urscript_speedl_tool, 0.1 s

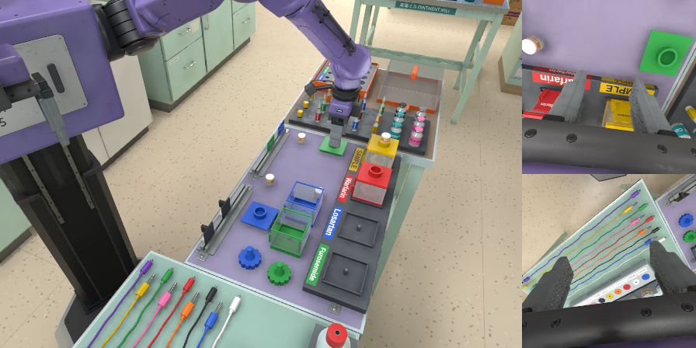R -315 294 368, 0 100 0, 76 0 65, 94. L 209 585 792, 1 100 -1, 41 0 91, 54. Base. Camera 704, 0 68 74, 100 0 0

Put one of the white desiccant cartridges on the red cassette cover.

speedl(in_tool([0.000, 0.000, 0.000, 0.00, 0.00, 0.00]), a=5) # right
rq_move(0) # right
speedl(in_tool([0.182, 0.122, 0.070, 0.00, 0.00, 0.00]), a=5) # left
rq_move(109) # left
set_base([0.000, 0.000, 0.00])
